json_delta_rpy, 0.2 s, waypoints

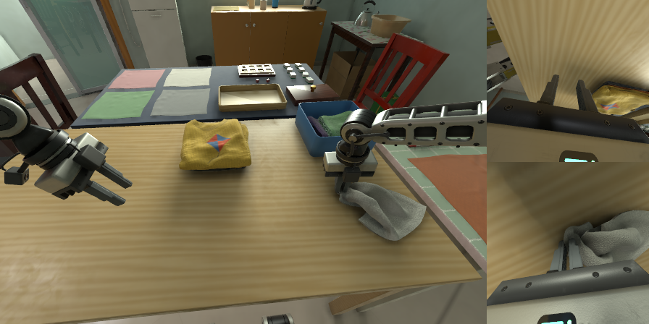R 427 -320 782, -4 -16 -99, -23 -96 16, 7. L 391 227 891, -1 -42 -91, 100 -2 -1, 35. Base. Head -6 46. Camera 120 -8 1233, 69 -7 -72, -10 -99 0

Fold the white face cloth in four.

{"right": {"position": {"x": -1.7, "y": -1.5, "z": 7.5}, "rotation": {"roll": 0.7, "pitch": -0.1, "yaw": 0.0}, "grip": 0.05}, "left": {"position": {"x": 0.2, "y": -0.2, "z": -0.1}}, "base": {"forward": -0.1, "left": 0.0, "turn_left": 0.0}}
